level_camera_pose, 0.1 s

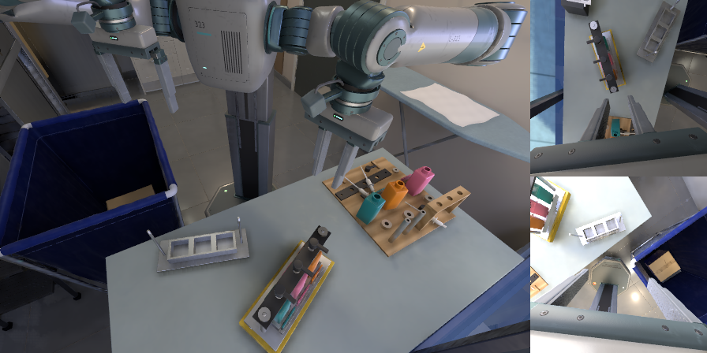R -287 318 539, 0 100 0, -95 0 30, 128. L 134 363 335, 0 100 0, -70 0 72, 39. Base. Camera 789, 1 74 67, 100 -1 0
R428580385500600500405500530128 L533591334500600500430500572039 B500500500

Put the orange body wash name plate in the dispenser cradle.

R428579384500600500405500530128 L548600341500600500433500574026
